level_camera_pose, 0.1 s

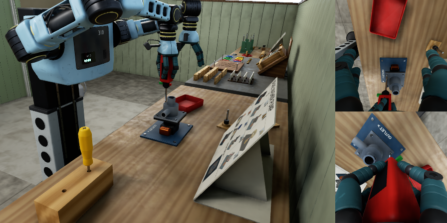R 7 249 957, 1 100 2, -36 -1 93, 17, tips 19 -16 129, 19 17 130, -19 18 130, -19 -17 130. L 97 224 1111, 0 100 0, 91 0 -41, 112, tips 19 66 131, 19 -66 131, -19 -66 131, -19 66 131. Base. Camera 1326, 2 39 92, 100 -5 0
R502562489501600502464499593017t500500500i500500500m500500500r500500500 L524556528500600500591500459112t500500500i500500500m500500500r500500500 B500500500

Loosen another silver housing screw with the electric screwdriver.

R502564489501600502464498593003t499528483i502458469m500457469r500543468 L525556528
